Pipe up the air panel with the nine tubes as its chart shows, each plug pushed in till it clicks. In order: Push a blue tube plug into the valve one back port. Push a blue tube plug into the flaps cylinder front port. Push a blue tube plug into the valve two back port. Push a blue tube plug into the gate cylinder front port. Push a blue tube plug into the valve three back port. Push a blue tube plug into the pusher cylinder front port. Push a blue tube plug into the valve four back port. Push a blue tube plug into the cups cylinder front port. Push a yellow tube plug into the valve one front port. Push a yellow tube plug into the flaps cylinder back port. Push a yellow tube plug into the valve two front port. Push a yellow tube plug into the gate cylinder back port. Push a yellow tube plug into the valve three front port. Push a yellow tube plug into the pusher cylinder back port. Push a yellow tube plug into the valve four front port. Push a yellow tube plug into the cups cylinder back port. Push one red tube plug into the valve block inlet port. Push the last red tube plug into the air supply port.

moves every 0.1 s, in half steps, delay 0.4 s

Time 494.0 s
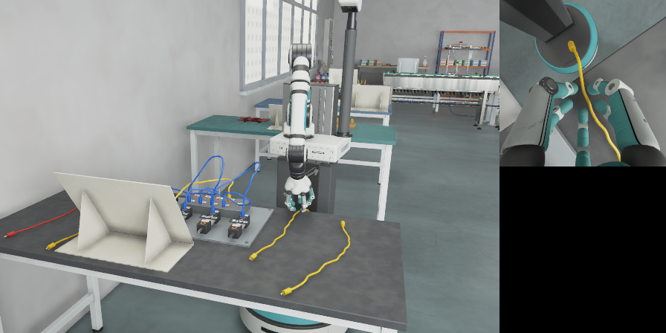C517 R552658650510595529470531410040t500472646i526492647m517523647r484522646l474492647e553512686

R530520557492504502500
R516528540
R507520520
hold
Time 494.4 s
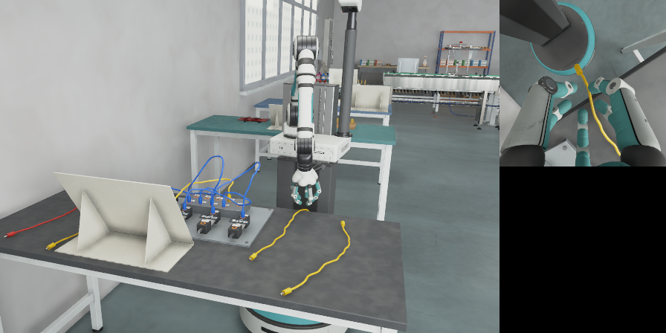C517 R561659664508597521464523409041t500472647i527491647m517523647r483523647l473491646e557506694

hold
hold
hold
R503518499494502503500
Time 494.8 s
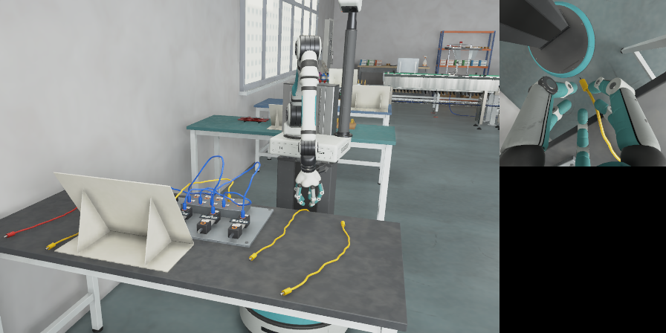C517 R564663670507598519463520409041t500472647i527491647m517523647r483523647l473491646e560506694

R506538497488502505500
R508542502491502504500
R504538509495502501500
R501536514
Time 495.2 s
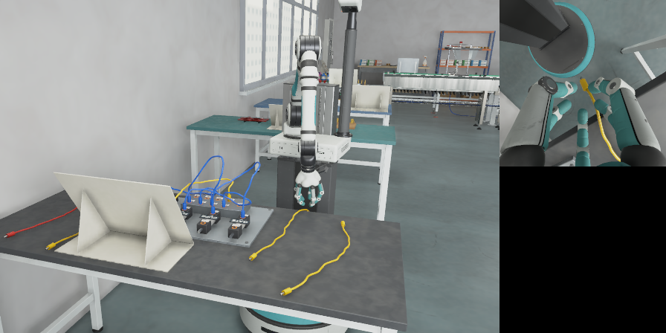C517 R564664670507598518463519409041t500472647i527491647m517523647r483523647l473491646e559506694

R500532516
R501520510
hold
hold
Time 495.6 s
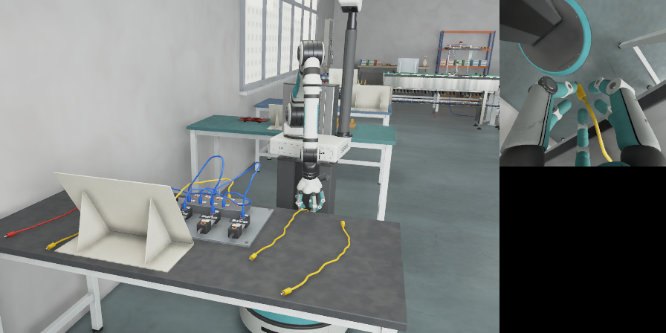C517 R566674671505599512461513409041t500472647i527491647m517523647r483523647l473491646e562512685

hold
Rt500503500i496501500m498497500r502497500l503501500
Rt500505500i495502500m497496500r503496500l504501500
Rt500505500i494502500m497496500r503496500l505501500
Rt500505500i494502500m497496500r503496500l505501500
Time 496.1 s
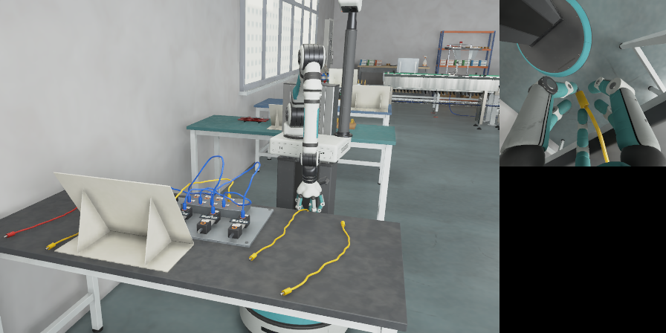C517 R566677672505599512461513409041t500472647i527491647m517523647r483523647l473491646e562514683

Rt500505500i494502500m497496500r503496500l505502500
Rt500505500i494502500m497496500r503496500l505502500
Rt500505500i494502499m497496500r503496500l505502500
Rt500505500i494502499m496496500r503496500l505502500
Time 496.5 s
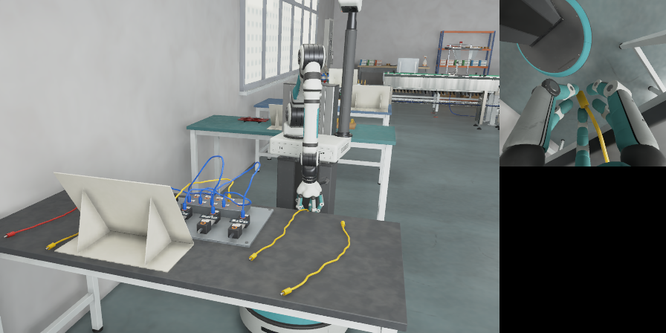C517 R566677672505599512461513409032t500477647i522493647m514519647r486519647l477492647e562514683

Rt500505500i494502500m496495500r504496500l505502500
Rt500505500m496495500r502497500l505502500
Rt500500499i499500500m500499499r501499499l505502500
Rl506502500
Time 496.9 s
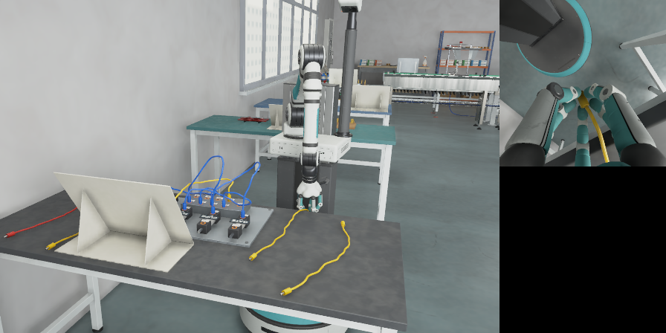C517 R566677672505599512461513409019t500483647i514495647m511515647r489514647l483495647e562514683

Rt500510494i485505491m490487491r510487491l513504492
Rt500519489i473509481m482477482r517477482l524507481
Rt500519489i471510479m481476480r518476480l526508479
Rt500516491i474509481m483479483r517479483l524508482
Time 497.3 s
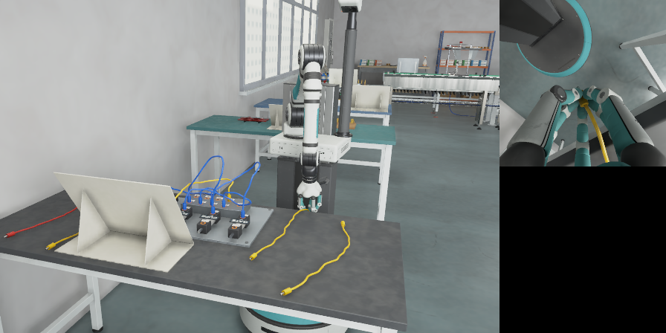C517 R566677672505599512461513409017t500485646i513496648m510513648r489514648l487496648e562514683

hold
hold
Ri474508481m483479482
hold
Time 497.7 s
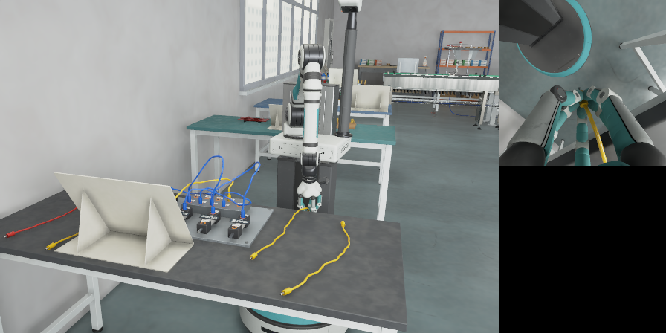C517 R566677672505599512461513409010t500489645i511496647m509511646r491511646l488496646e562514683

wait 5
Rt500516490r518480482l523508483
hold
hold
R502470492
R504440481
R507412476
R510392476500498500500t500518488i471509478m481476478r519477479l525508481
R511378477498494499500t500520486i468510475m479474475r521475476l528509478
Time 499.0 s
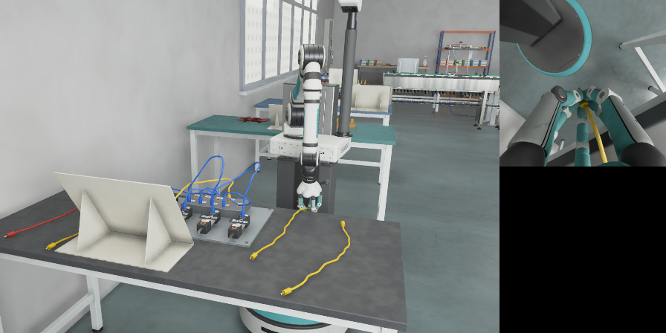C517 R566677672505599512461513409010t500489645i511496647m509511647r491511647l488496646e562514683

R511374481494488499500t499522484i466511471m478472471r523473472l531510474
R510370487492480498500
R507366495490474497500
R505368503488470497500m478472472l530510475
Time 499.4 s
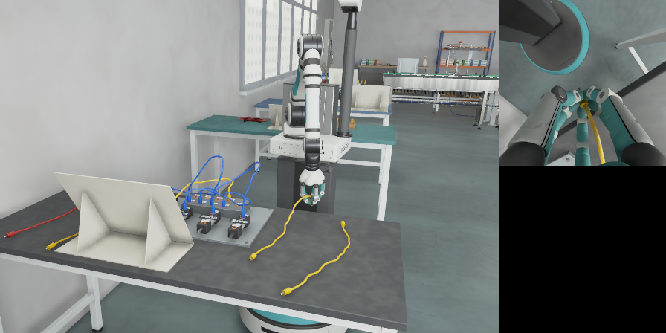C517 R568659666505599512462513408010t500489645i511496647m509511647r491511646l488496646e562503700

R505370512488468497500
R508366486487466499500
R509360445487464499500
R509356422486462501500
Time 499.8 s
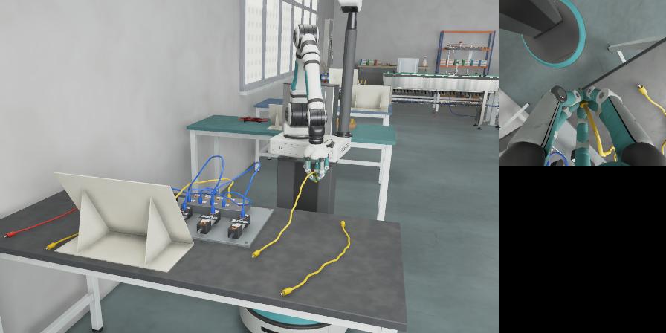C517 R570627663506600505478506403010t500489645i511496647m509510646r491511646l488497646e560493737

R511356418486462501500
R512360424481464501500
R511368425474466501500
R510392439474472501500
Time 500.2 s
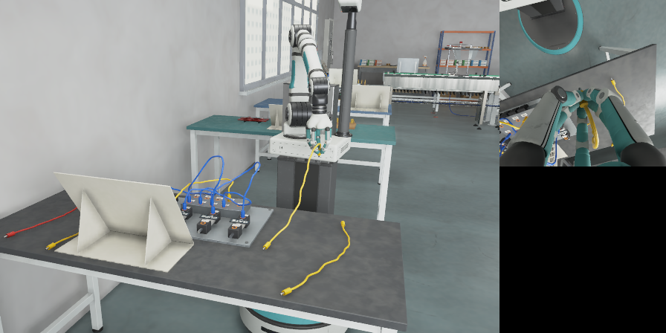C517 R572597656506600495504495400010t500489645i511496647m508510646r491511646l488497646e558494752

R507422456481480501500
R503456474488490500500
R500482488494496499500
hold
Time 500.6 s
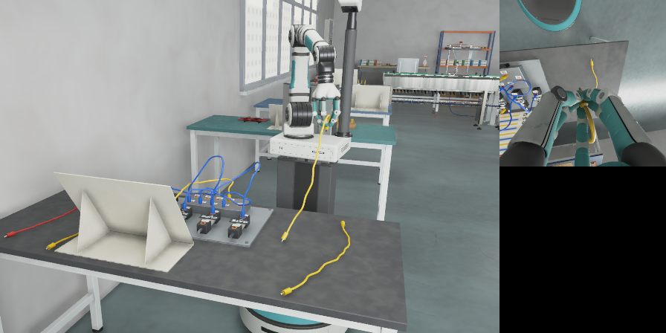C517 R575567639508598481530480407010t500489645i511496647m508510646r491511646l488497646e558494752

hold
Rt499522484m477472471l530510476
hold
hold
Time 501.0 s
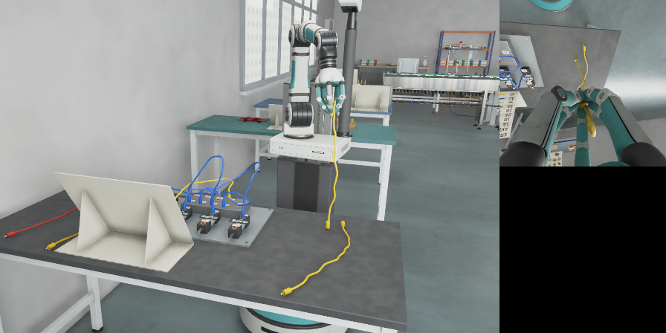C517 R576559634509596475536473411010t500489645i511496647m508510646r491511646l488497646e558494751

hold
Rt499522484l529510476
Rt499522484
Rt499522484
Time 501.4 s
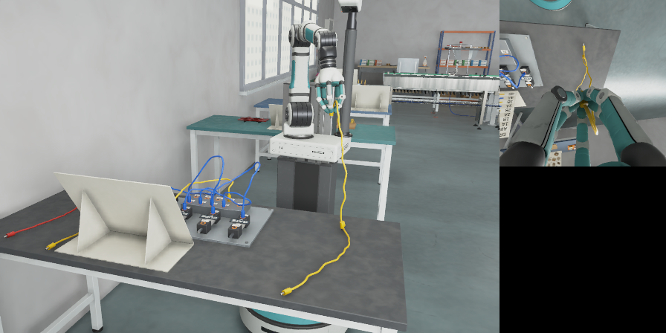C517 R576559634509596475536473411010t500490645i511496647m508511646r491511646l488497646e558494751

Rt499522484r524473472l529509477
Rt499522484
Rt499522484
Rt498522484
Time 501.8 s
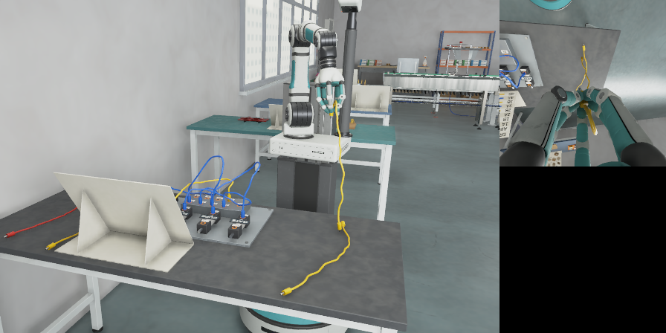C517 R576559634509596475536473411010t500490645i510496647m508511646r491511646l488497646e558494751

Rt498522484
Rt498522484
Rt498522484l529510477
Rt498522484
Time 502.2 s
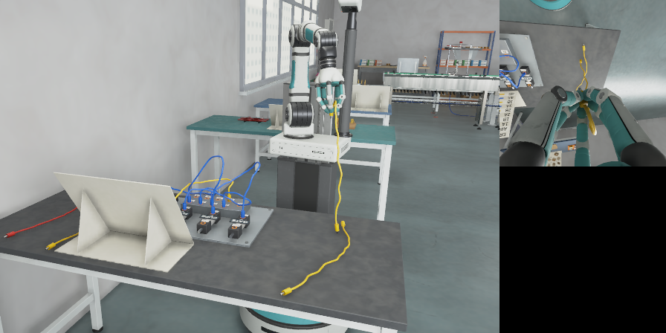C517 R576559634509596475536473411010t500490645i510496647m508511646r491511646l488496646e558494751

Rt498522484r524473471
Rt498522484 B494497500
Rt498522484 B484491500
Rt498522484 B473484500
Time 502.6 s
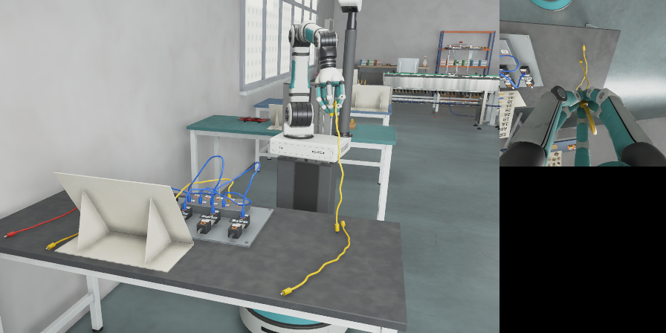C517 R576559634509596475536473411010t500490645i510496647m508511646r491511646l488497646e558494751

Rt498522484m476472470 B463478501
Rt498522484 B455474501
Rt498522484l528509478 B450471501
Rt498522484 B447469501
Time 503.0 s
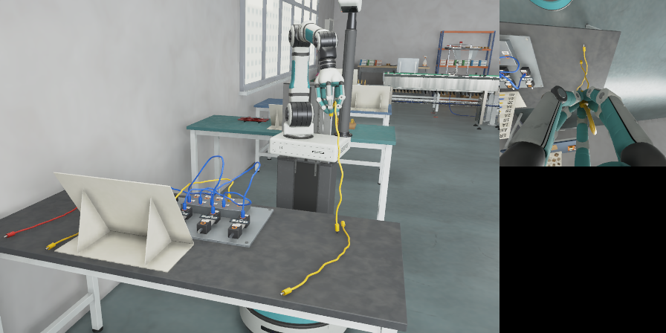C517 R575560638509596475536474411010t500490645i510496647m508511646r491511646l488497646e558494759

Rt498522484 B447469501
Rt498522484 B449471500
Rt498522484 B453473500
Rt498522484 B460477501
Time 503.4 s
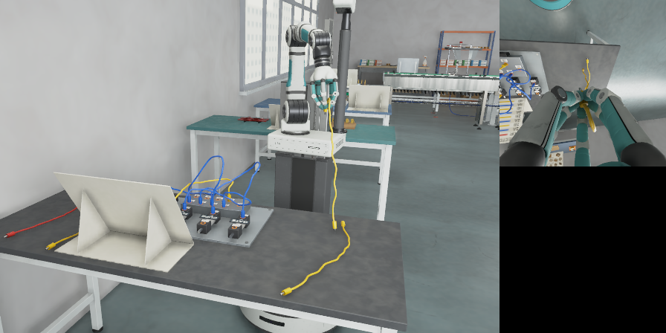C517 R574559660509596475536473411010t500490645i510496647m508511646r491511646l488497646e557494777

Rt498522484 B469482501
Rt498522484 B480488500
Rt498522484 B491495500
Rt498522484
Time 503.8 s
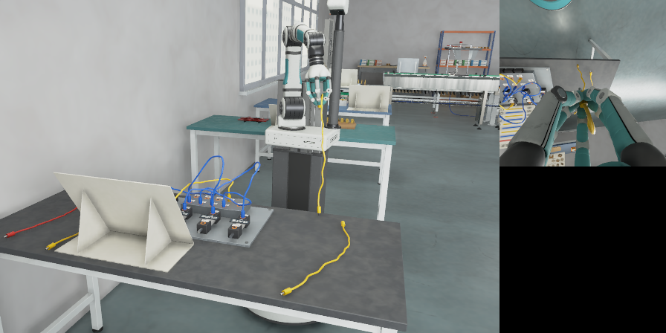C517 R573559688509596475536473411010t500490645i510496647m508511646r491511646l488496646e555494807

Rt498522484
Rt498522484
Rt498522484
Rt498522484l528510479
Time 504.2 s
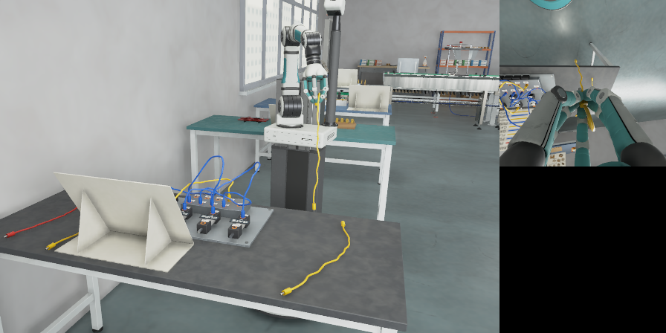C517 R572559697509596474536473411010t500490645i510496647m508511646r491511646l488496646e554494813

Rt498522484
Rt498522484
Rt497522484
Rt497522484i467511472
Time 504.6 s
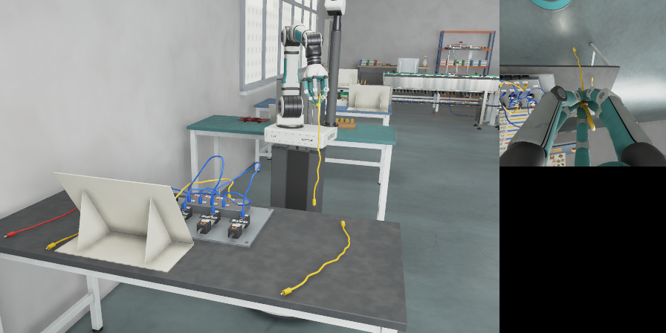C517 R572559696509596475537473411010t500490645i510496647m508511646r491511646l488496646e554494813

Rt497522484
Rt497522484
R484508504499492497500t497522484
R458526508499476495500t497522484
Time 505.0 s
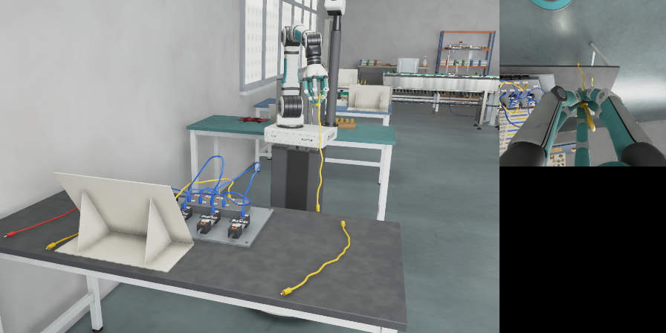C517 R572559696509596475537473411010t500490645i510496647m508511646r491511646l488497647e554494813

R434542515497462494500t497522484
R417552523495456493500t497522484
R408560530495454493500t497522484
R400570529492454493500t497522484
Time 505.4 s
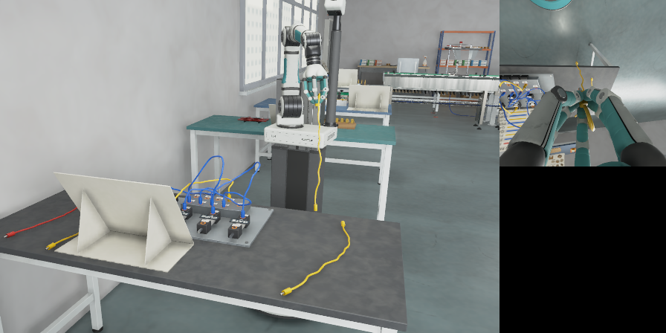C517 R570561697512596475541473413010t500490645i510496647m508511646r491511646l488497647e555494814

R391580524492458493500t497522484
R382588519494466494500t497522484
R378594515493474496500t497522484
R378598510494482499500t497522484
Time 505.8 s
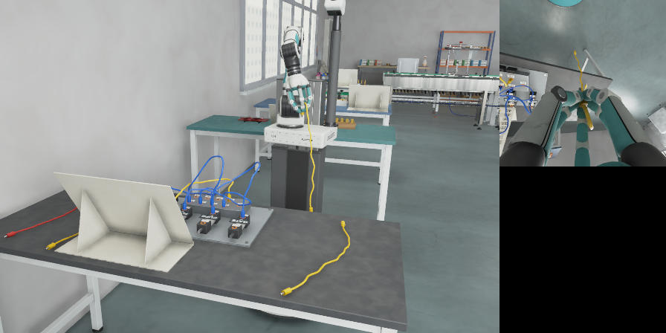C517 R552574702526594478565467432010t500490645i510496647m508511646r491511646l488497647e558494811

R379600506t497522484
R381602502t497522484r525473470
R382602500501500503500t497522484l527510479
R380600499t497522484
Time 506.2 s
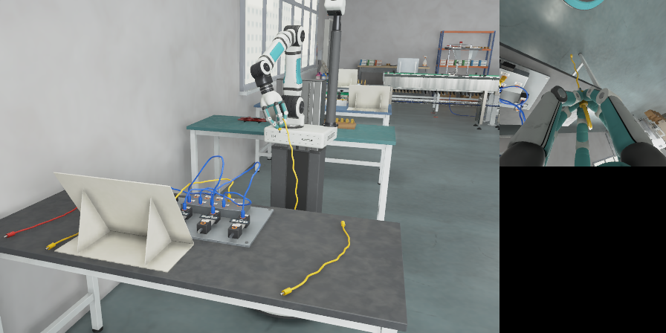C517 R527593706536591480577459451010t500490645i510496647m508511646r491511646l488497647e550494794

R382598496t497522484
R391578473t497522484
R403550441t497522484
R428514414t497522484m477471469
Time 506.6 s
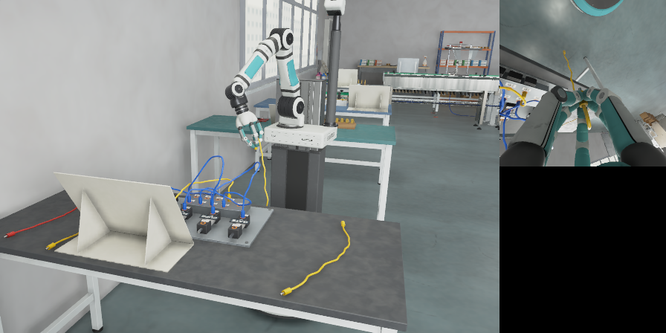C517 R501616706537591481578459452010t500490645i510496647m508511646r491511646l488497647e531501777

R457482399t497522484
R476464394t497522484
R483460395t497522484
R483470402t497522484
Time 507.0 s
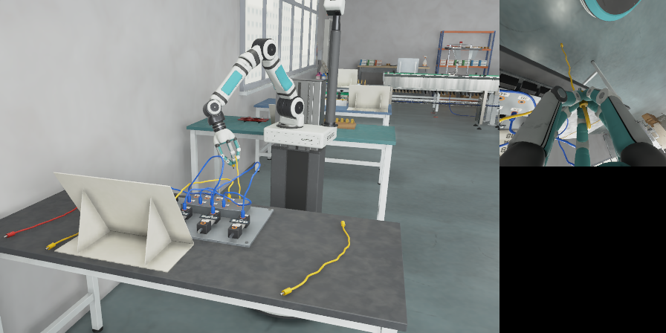C517 R477631698536591481578459452010t500490645i510496647m508511646r491511646l488497647e514514763

R483488414t496522484
R487518435t496522484
R491546460t496522484
R494560475t496522484
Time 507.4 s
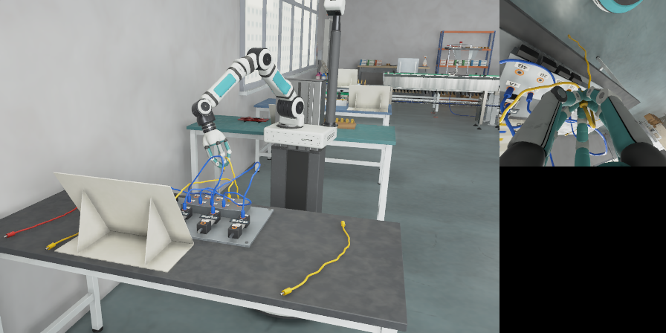C517 R471624674535592481578460452010t500490645i510496647m508511646r491511646l488497647e511524753

R494562483t496522484i468510473
R495558485t496522484
R495554485t496522484
R496536491t496522484l527509479
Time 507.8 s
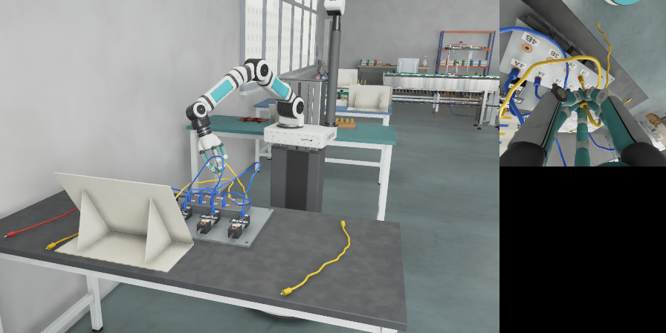C517 R468630662536592482578460452009t500490645i510496647m508510646r491511646l488497647e507535745

R499514497t496522484
Rt496522484
Rt496522484l527509480
Rt496522484
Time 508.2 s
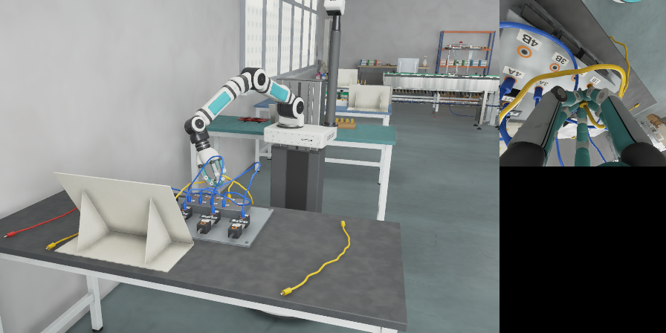C517 R467643658536592481578460452009t500489645i510496647m508510646r491511646l488497647e504544741

Rt496522484
Rt496522484
Rt496522484
Rt496522484
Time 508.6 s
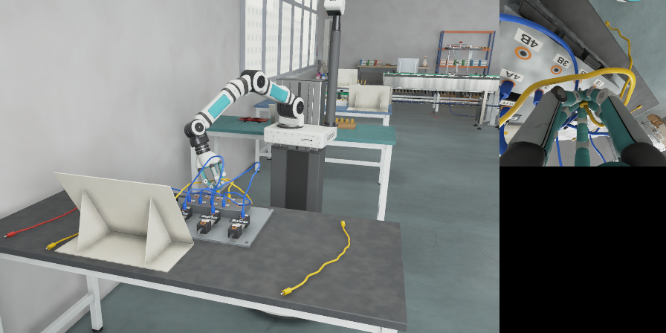C517 R467644657535592481578460452009t500489645i510496647m508510646r491511646l488496647e504544741

Rt496522484i468511473
Rt496522484
Rt496522484
Rt496522484
